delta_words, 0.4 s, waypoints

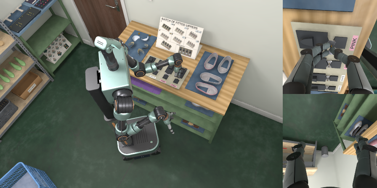R 22 1560 626, 36 93 6, 10 -10 99, 126, tips 0 -75 146, 12 74 147, -12 74 147. L 97 1650 1113, 1 100 2, -50 3 -87, 0, tips 0 8 145, 12 -7 146, -12 -9 146. Base. Camera 1726, -12 86 49, 99 14 0

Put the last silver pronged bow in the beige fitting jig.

R right 0 tipaway 1 L right 2 down 9 near 2 tipaway 0 open 1t500496498i500503499m500505498 B500500500
